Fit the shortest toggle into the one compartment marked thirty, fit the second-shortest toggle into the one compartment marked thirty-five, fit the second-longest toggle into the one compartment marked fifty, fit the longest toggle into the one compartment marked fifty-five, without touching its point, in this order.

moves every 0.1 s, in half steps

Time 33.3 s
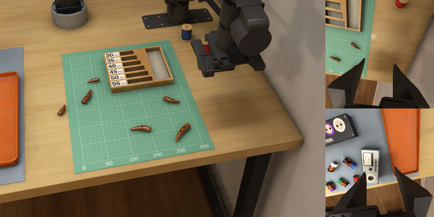C545 R384643395500600503597499524075 L528646429499600501597501523075

L500500500500500500460
L497498501500502500460
L493498500497504501469
L482500503497512501500
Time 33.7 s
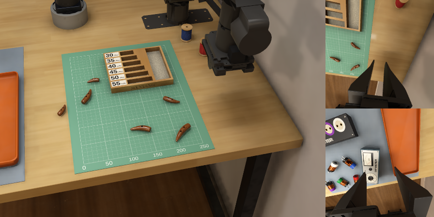C545 R384643395500600503597499524075 L528647429499600501598501522028

L463502509497526501500
L437502512496542500500
L419502516495554501500
L403506520495566501500
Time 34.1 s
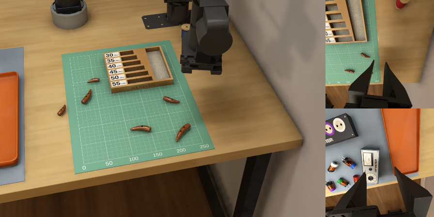C545 R384643395500600503597499524075 L515648431498600500600502492028

L393510521493574500500
L382514524493582500500
L380516523493586500500
L381522526496588500500
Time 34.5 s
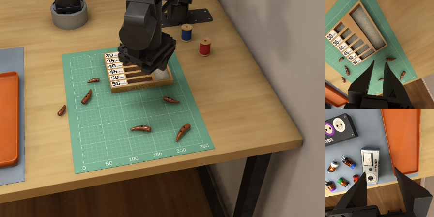C545 R384643395500600503597499524075 L491652435497600497581501441028

L380528528498588496500
L384524525498584496500
L387522520495580497500
L398524517495572497500
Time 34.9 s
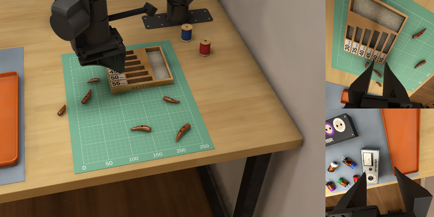C545 R384643395500600503597499524075 L468656439496600496537497407028

L410524515497562498500
L431522511497548498500
L449518505497534498500
L470516504499520497500
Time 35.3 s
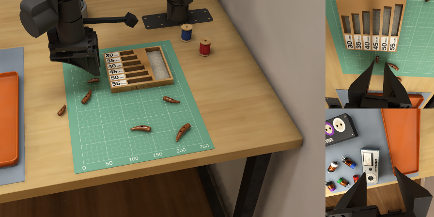C545 R384643395500600503597499524075 L456660442496600496509496400028

L488518505
L498514503499504497500
hold
hold
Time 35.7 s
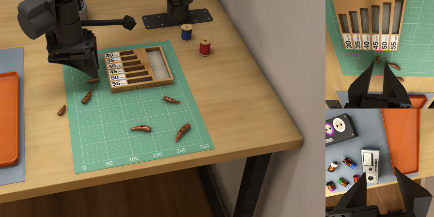C545 R384643395500600503597499524075 L456661442497600496507496400028

L501510503
L498516508503500499500
L496524511503498499500
L495532513502496501500
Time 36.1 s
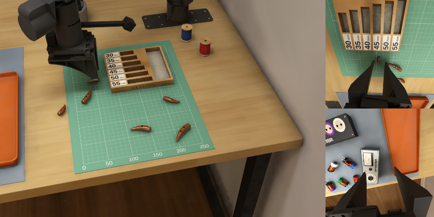C545 R384643395500600503597499524075 L455663443496600496508496400028

L496536511502496501492
L497534510
L497526505
L499520506
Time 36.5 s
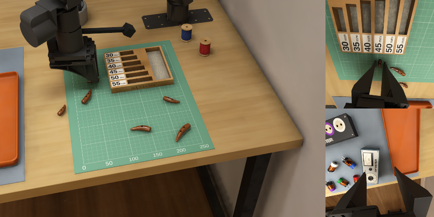C545 R384643395500600503597499524075 L455667444495600495510496401020

L499516506
hold
hold
L499512506503500499487
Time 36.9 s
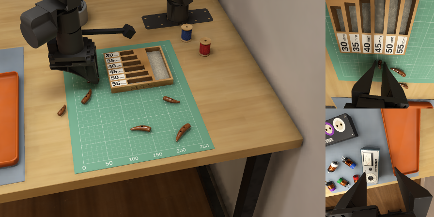C545 R384643395500600503597499524075 L454668444495600495510496401018

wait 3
L500510507503500499497
hold
hold
L499460502500500500500
L505412503498500503500
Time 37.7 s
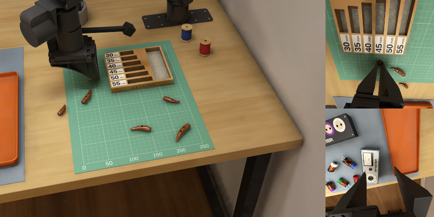C545 R384643395500600503597499524075 L456664444497600497510497401009

L525378533497496505500
L551380568497492505500
L571424589500488504500
L573482593501488503500
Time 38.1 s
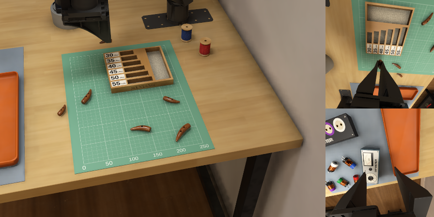C545 R384643395500600503597499524075 L465646456494600494516495401009

L564538581502490501500
L545566558502492501500
L524572535503496499500
L511558518503498499500
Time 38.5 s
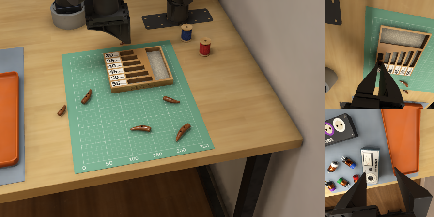C545 R384643395500600503597499524075 L473656466495600496520497402009

L502536508501500498500
hold
hold
hold
L506514501
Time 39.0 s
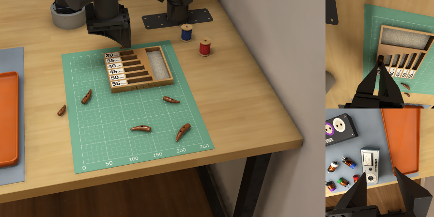C545 R384643395500600503597499524075 L473660467495600496520497402009

L511522497
L509524496502500497500
L506520497
L504516498
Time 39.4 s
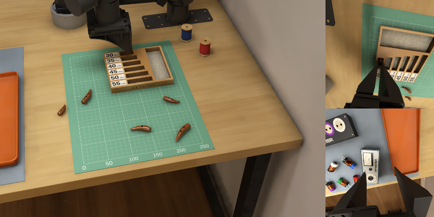C545 R384643395500600503597499524075 L474663466496600496520497402009

L505514499
hold
hold
hold
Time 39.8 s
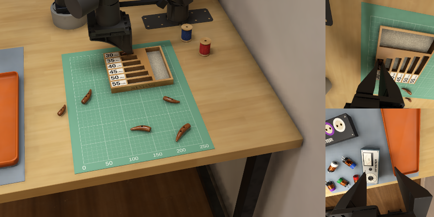C545 R384643395500600503597499524075 L474664466496600496520497402009

L504506500501500498505
hold
hold
hold
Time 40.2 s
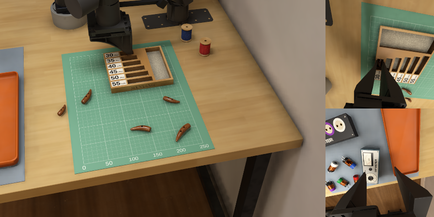C545 R384643395500600503597499524075 L474664466496600496520497402014

L503498499500500500514
L499486497
L489478482497492501500
L472476456497478501500
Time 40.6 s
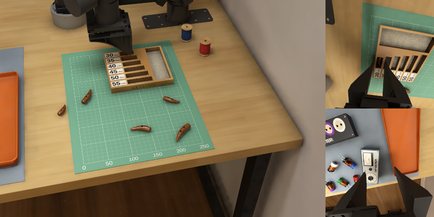C545 R384643395500600503597499524075 L473662465496600496523497403028

L455478430499464502500
L442482413498452503500
L432486401497444505500
L425494394497436505500
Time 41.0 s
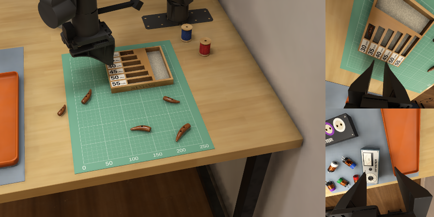C545 R384643395500600503597499524075 L461658447494599492553497415028

L425500390498434503500
L424506387500434504500
L432510394500440507500
L441514410500446507500
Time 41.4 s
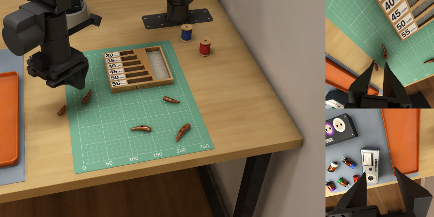C545 R384643395500600503597499524075 L446658425492599487583499444028

L453518429502456504500
L468520451503468502500
L485524473504480498500
L499526490505490496500
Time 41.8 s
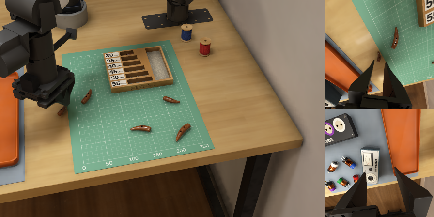C545 R384643395500600503597499524075 L439661416492599485592502461028

L504520498
L504510498
L501502494
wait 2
L500506496499496502500
L498508496500496504500
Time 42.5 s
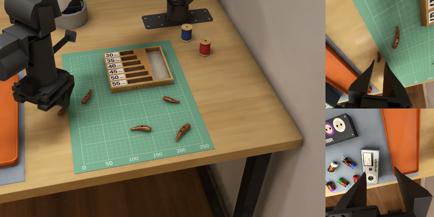C545 R384643395500600503597499524075 L439663416492599486592502462028

L497512498500496504500
L499512497498496503493
L500508496
L499502497
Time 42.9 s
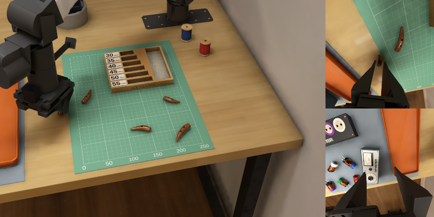C545 R384643395500600503597499524075 L439667416492599486593503463021

L500494496
L500492496498498503487
hold
L498492496498498503497
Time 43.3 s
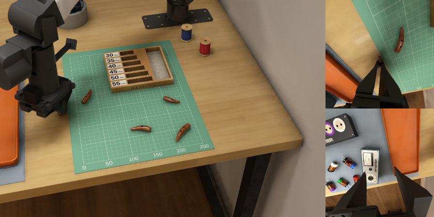C545 R384643395500600503597499524075 L439668416492599486593503463010

hold
L498492496498498503497
L498492496498498503497
L498492496498498503497
L498490496498498503497
L499478497498498503497
L502464501498502503497
L513450521496514502497
L526442543495530501497
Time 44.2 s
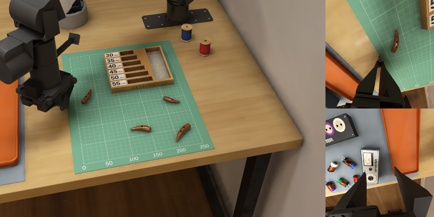C545 R384643395500600503597499524075 L441664420492599487590502457010

L548442565495542501500
L557454577495552501500
L568470590496560500500
L573484598497564498500
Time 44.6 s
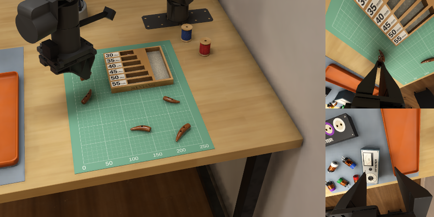C545 R384643395500600503597499524075 L453656435488599488570500428010

L577496600497562498500
L579502596497562498497
L572506588496558500497
L560510576497550501497
